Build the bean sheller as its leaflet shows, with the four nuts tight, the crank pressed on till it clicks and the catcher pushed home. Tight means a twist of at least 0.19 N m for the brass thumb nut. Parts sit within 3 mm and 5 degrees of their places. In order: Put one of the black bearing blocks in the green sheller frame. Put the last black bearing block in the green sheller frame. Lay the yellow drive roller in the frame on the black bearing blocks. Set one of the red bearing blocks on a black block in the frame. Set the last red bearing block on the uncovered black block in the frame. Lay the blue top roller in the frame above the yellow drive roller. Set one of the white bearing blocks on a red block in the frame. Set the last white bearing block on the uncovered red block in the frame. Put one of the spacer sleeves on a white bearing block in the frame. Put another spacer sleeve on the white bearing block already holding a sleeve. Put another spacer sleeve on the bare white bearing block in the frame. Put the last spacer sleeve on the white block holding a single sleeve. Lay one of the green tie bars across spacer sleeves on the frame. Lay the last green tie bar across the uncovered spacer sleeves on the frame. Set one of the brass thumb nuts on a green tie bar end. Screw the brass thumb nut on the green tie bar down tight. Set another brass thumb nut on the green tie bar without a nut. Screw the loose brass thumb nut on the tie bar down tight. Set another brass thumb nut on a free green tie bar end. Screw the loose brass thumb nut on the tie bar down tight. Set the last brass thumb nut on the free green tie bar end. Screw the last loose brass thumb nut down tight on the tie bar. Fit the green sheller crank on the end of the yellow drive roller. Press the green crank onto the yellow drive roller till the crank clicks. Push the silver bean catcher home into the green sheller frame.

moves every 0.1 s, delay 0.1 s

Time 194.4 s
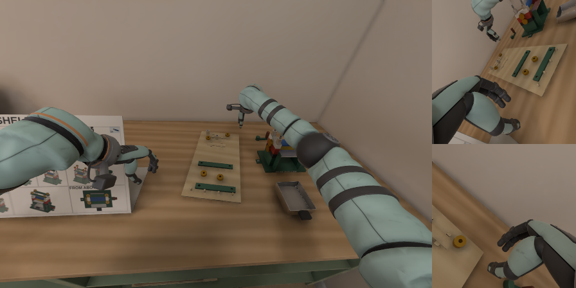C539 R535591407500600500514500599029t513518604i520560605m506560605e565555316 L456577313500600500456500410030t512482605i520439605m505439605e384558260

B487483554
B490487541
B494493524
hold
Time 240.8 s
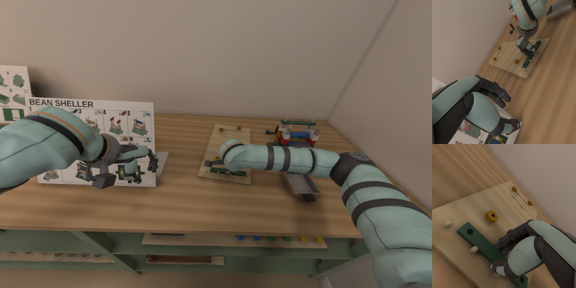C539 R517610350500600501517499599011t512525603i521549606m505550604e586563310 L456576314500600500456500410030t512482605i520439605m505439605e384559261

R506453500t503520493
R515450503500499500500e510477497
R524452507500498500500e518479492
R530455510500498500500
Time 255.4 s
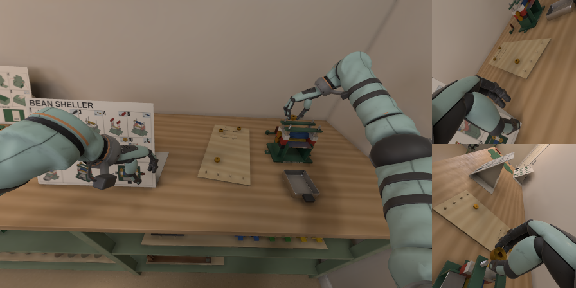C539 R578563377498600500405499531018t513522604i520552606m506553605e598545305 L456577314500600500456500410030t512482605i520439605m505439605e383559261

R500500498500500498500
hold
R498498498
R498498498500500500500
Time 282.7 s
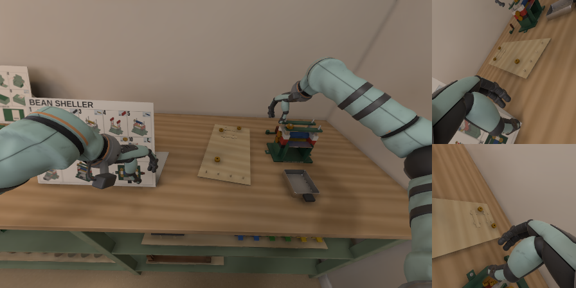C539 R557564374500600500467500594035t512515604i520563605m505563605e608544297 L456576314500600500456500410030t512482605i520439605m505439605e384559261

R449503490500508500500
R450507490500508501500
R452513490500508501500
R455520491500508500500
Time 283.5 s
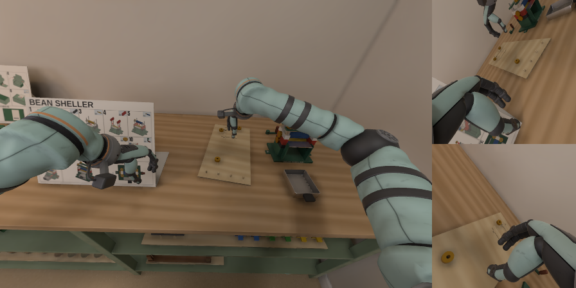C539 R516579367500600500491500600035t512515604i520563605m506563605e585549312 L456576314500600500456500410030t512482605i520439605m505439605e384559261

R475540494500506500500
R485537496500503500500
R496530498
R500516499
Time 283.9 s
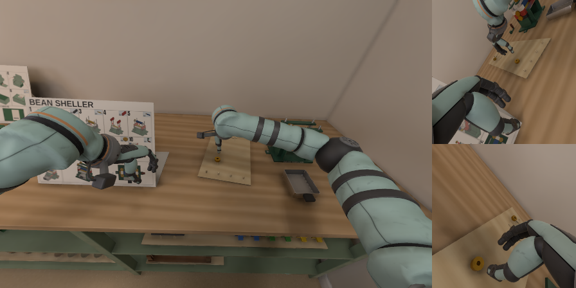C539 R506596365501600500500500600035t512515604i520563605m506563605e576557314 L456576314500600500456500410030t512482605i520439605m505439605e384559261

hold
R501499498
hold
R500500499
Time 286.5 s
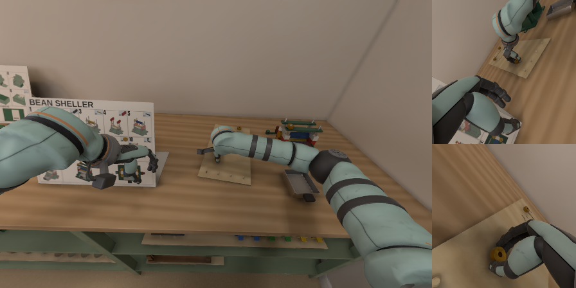C539 R506611365500600500501500600023t513521604i520557605m505557605e576565313 L456576314500600500456500410030t512482605i520439605m505439605e384559261

Rt500499500i500496500m500495500
Rt500503499i500499499m500499499
Rt501510497i499497499m500497498
Rt502518495i499495498m500496497
Rm499494498
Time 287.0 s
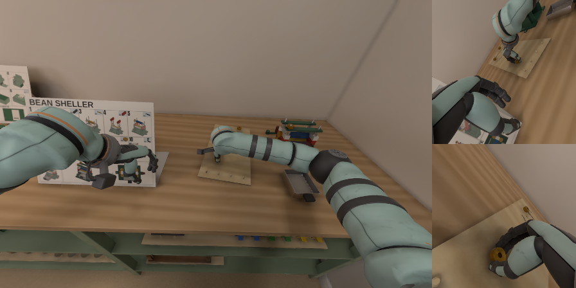C539 R506611365500600500501500600020t513522604i520555605m506555605e576565313 L456576314500600500456500410030t512482605i520439605m505439605e384559261

R501492499t501515496i499493498m499493498
R501482499
R501469499501499501500t500513496i499492498m500492497
R503457499500498501500
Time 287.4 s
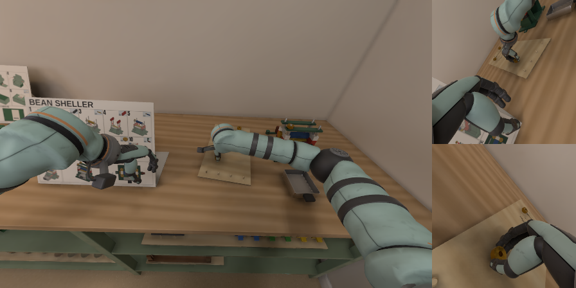C539 R506608365500600500501500600018t513525604i520555605m505555605e576564314 L456576314500600500456500410030t512482605i520439605m505439605e384559261

R510452500500493500500
R519454502500487500500
R526459502500483500500
R529462503500482500500
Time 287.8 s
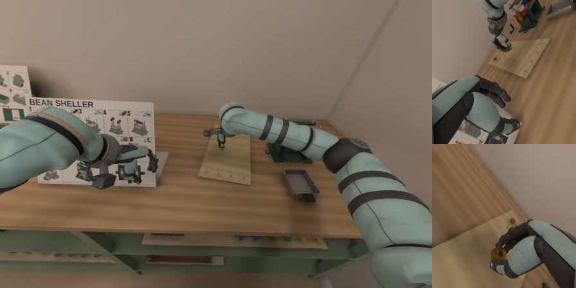C539 R511589366500600500490500600018t513524604i520554605m505555605e582555313 L456576314500600500456500410030t512482605i520439605m505439605e384559261

R529465503500481500500
R529468503500481500500
R531472503500481500500
R534476503500481499500
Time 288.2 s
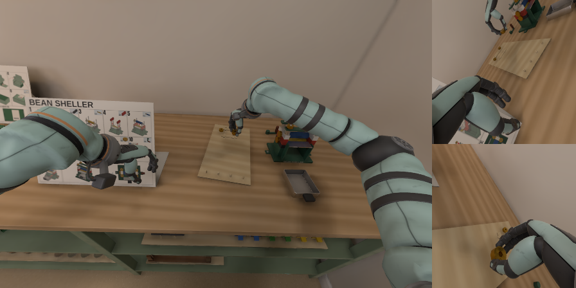C539 R523574367499600500462499593018t513524604i520554605m505555605e594549307 L456576314500600500456500410030t512482605i520439605m505439605e384559261

R536479503500481499500
R538484504500482500500
R540488505500482500500
R542492505500481499500
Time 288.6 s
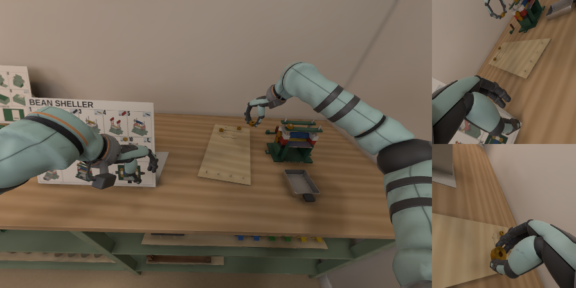C539 R539566369499600500438499578018t513524604i520554605m505555605e602547302 L456576314500600500456500410030t512482605i520439605m505439605e384559261

R543495504500481499500
R544495504500481500500
R544496504500481500500
R543496504500481499500
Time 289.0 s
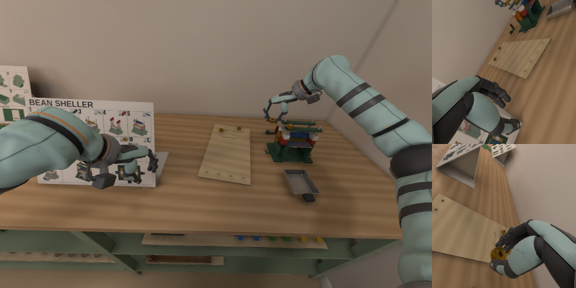C539 R558564372499600500418499558018t513524604i520554605m505555605e606547299 L456576314500600500456500410030t512482605i520439605m505439605e383559261

R539496504500483499500
R533496503500485499500
R523496502500490498500
R509498500500495498500
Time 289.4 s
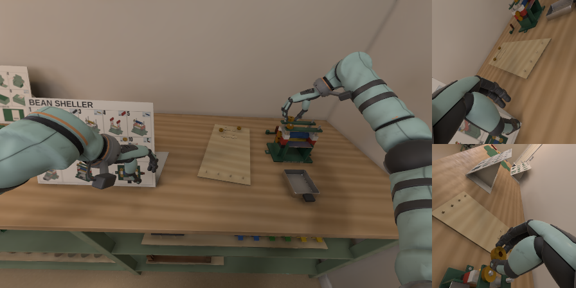C539 R575563374498600500406499535018t513524604i520554605m505555605e603546301 L456576314500600500456500410030t512482605i520439605m505439605e383559261

R501498498
hold
hold
hold
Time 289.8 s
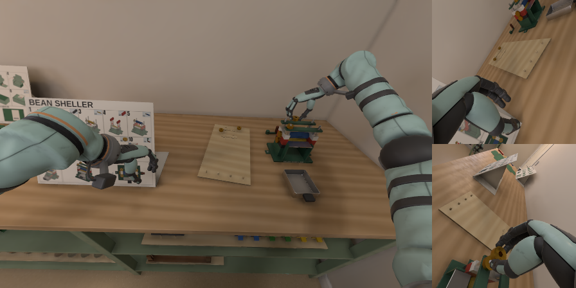C539 R578562374500600500405500530018t513524604i520554605m505555605e601545302 L456576314500600500456500410030t512482605i520439605m505439605e383559261

hold
R498498498
R498498498
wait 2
B504499500
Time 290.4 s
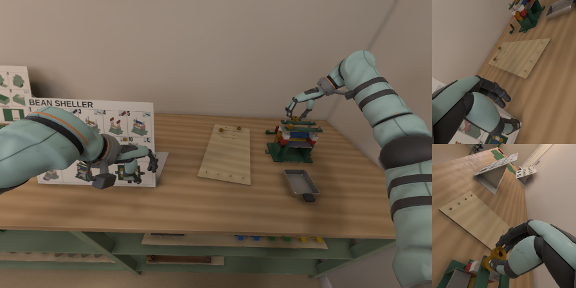C539 R578562374500600500405500530018t513524604i520554605m505555605e601545302 L456576314500600500456500410030t512482605i520439605m505439605e383559261

B515496499
B528493499
B536492499
B534492499
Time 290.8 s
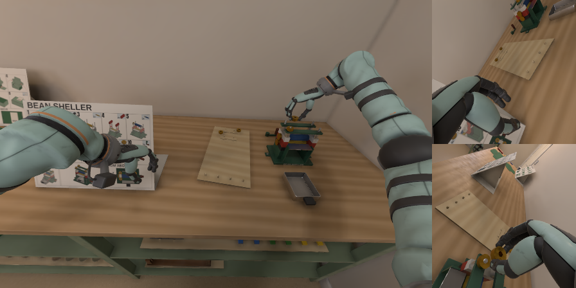C539 R578562375500600500405500530018t513524604i520554605m505555605e600545306 L456576315500600501456501410030t512482605i520439605m505439605e384559264

B522495499
hold
hold
hold
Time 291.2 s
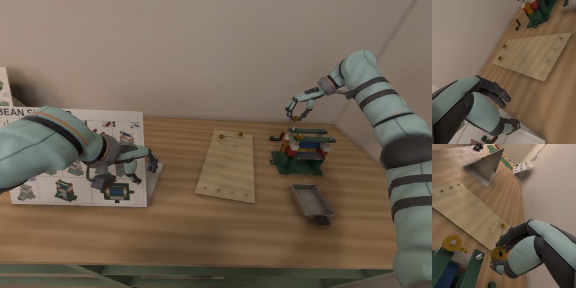C540 R578563373500600498405501530018t513524604i520554605m505555605e602544298 L456577312500600499456499410030t512482605i520439605m505439605e383558256

hold
hold
hold
hold
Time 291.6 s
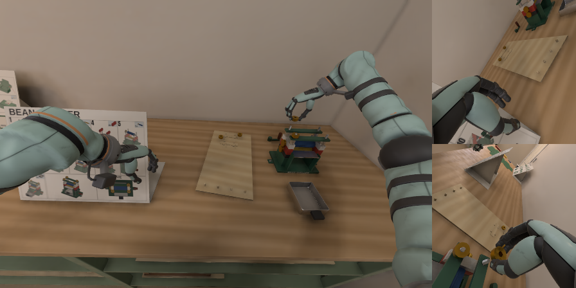C539 R578562375500600500405500530018t513524604i520554605m505555605e601545304 L456576314500600500456500410030t512482605i520439605m505439605e384559262

hold
hold
hold
R498502498
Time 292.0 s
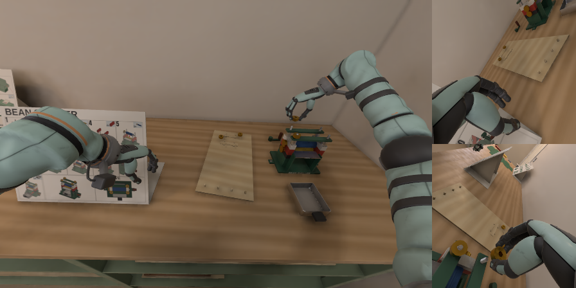C539 R578562374500600500405500530018t513524604i520554605m505555605e601545302 L456576313500600500456500410030t512482605i520439605m505439605e383559261

R498504498
R499502498
hold
hold
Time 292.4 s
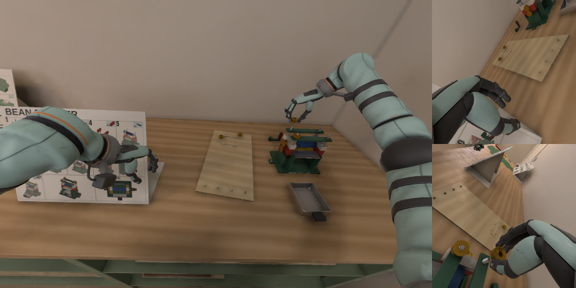C539 R578564374500600499405500530018t513524604i520554605m505555605e602546301 L456576314500600500456500410030t512482605i520439605m505439605e383559260

hold
R500499498500500501500
R500501498
R500505498501500501500
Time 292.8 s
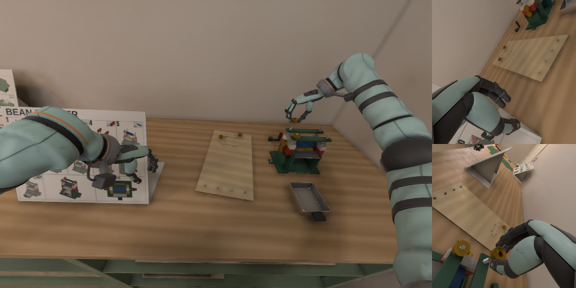C539 R578564374499600500405500530018t513524604i520554605m505555605e602546302 L456576314500600500456500410030t512482605i520439605m505439605e383559261

R500508498
R500509498500500500500
R499507498
hold
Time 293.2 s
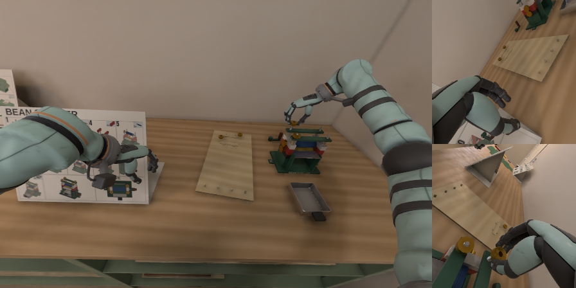C539 R578568374499600500405499530018t513524604i520554605m505555605e603548301 L456576314500600500456500410030t512482605i520439605m505439605e383559261

hold
hold
R499501499
R499504499499500500500
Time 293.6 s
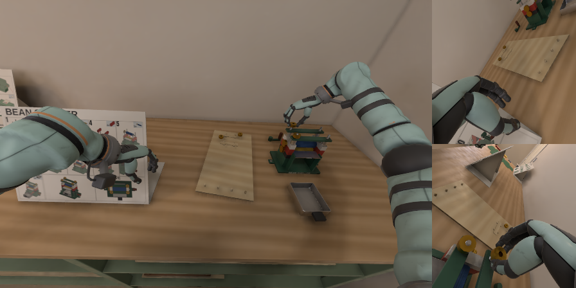C539 R578569374499600500405499530018t512524604i520554605m505555605e604549300 L456576314500600500456500410030t512482605i520439605m505439605e383559261

R499505499
R499505499499500500500
hold
Rt502513496i498492497
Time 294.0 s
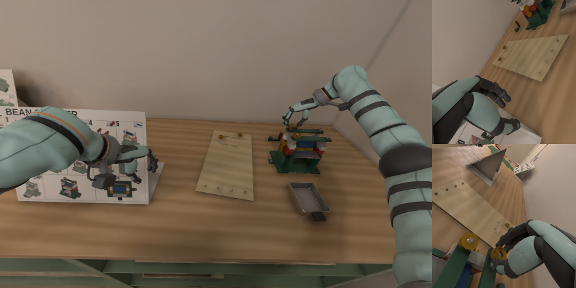C539 R578572374498600498405499530018t512524604i520554605m505555605e603550301 L456576314500600500456500410030t512482605i520439605m505439605e383559261

R499499498
hold
R500499498500504500500
R500499499499523500500
R500499498499543499500
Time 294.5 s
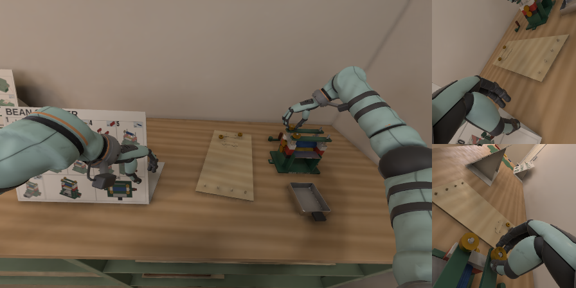C539 R578572374498600498405499533018t512524604i520554604m505555604e604550300 L456576314500600500456500410030t512482605i520439605m505439605e384559261

R500498498500553499500
R500499498500554499500
R500499498500554499500
R499499498499555499500
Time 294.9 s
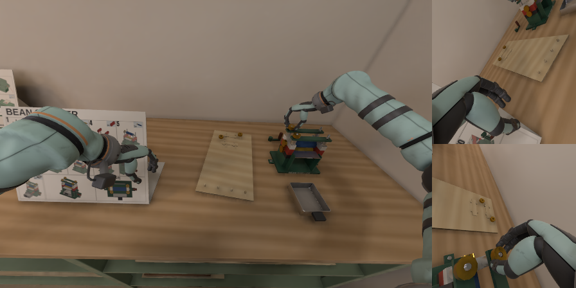C539 R578572374499600497450502587018t513524604i520554604m505555604e615547289 L456576314500600500456500410030t512482605i520439605m505439605e383559261

R499499498499555499500
R500499498500551499500
R500498498501532499500
hold
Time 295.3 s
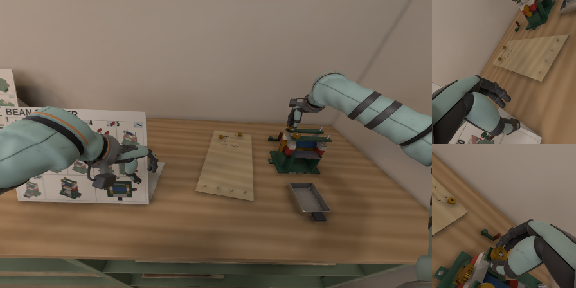C539 R578572374498600497527503596018t513524604i520554604m505555604e613542291 L456576314500600500456500410030t512482605i520439605m505439605e384559261

hold
hold
Rt501510498i499494499m500495499
Rt500504499i500498499m500498499
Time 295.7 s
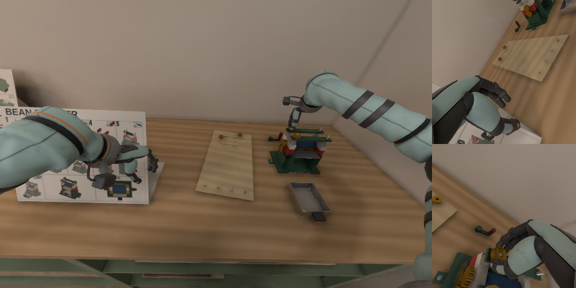C539 R578572374498600498537502593018t513524604i520554605m505555604e612542292 L456576314500600500456500410030t512482605i520439605m505439605e384559261

R500498498500501500500t500499500i500501500m500501500
Rt500499500i500501500m500501500
R500499498500500500500t500498500i500502500m500502500
Rt500498500i500502500m500502500
R500498499t500494500i500506500m500506500
Rt500488500i499513500m500511500
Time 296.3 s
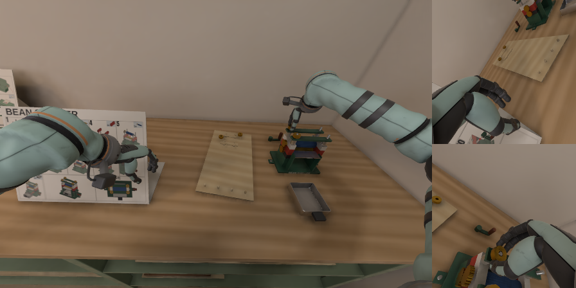C539 R578572374498600498537503593023t513522604i520557605m505558605e612542292 L456576314500600500456500410030t512482605i520439605m505439605e384559261

Rt500484500i499517500m500515500
Ri500512500m500512500
Rt500492500
hold
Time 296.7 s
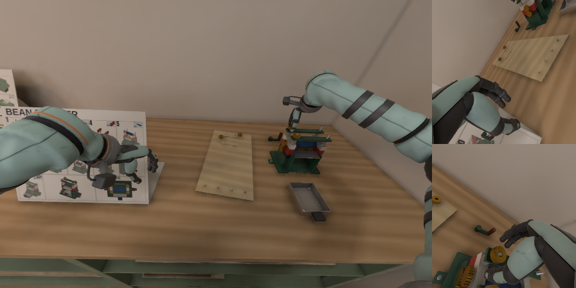C539 R578572374498600498537503593052t513507604i520573605m505572605e612542292 L456576314500600500456500410030t512482605i520439605m505439605e383559261

hold
hold
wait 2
R499498498500497500500
R499498498500481500500
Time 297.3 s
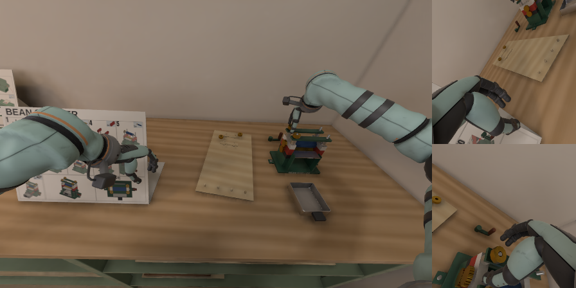C539 R578572374498600498537503593058t513504604i520574605m505574605e612542292 L456576314500600500456500410030t512482605i520439605m505439605e384559261

R499498498501464501500
R500498498501457501500
R502498499501456501500t496499500
R503498499501455501500t493496500
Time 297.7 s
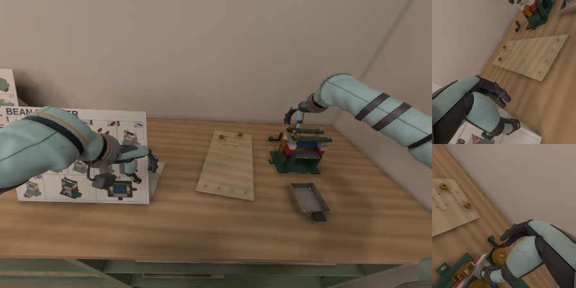C539 R578572374499600497486502599053t517508604i520574605m505574605e616543288 L456576314500600500456500410030t512482605i520439605m505439605e384559261

R501498498502458502500t495495500
R499498500504474503500t499498500
R497498502506491503500
R496497502507498503500t501501500
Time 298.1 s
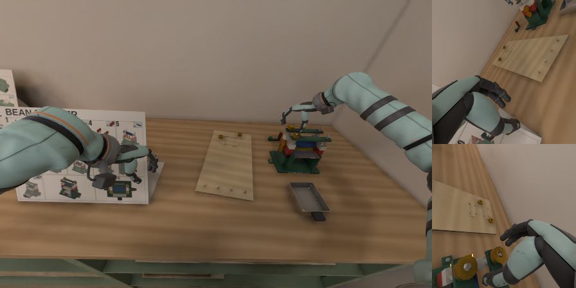C539 R577572374496600501441497581058t512503604i520574605m505574605e615547289 L456576314500600500456500410030t512482605i520439605m505439605e383559261

R496496502507500503500
R496497502507500504500
R495497502507500504500
R490498502505500502500
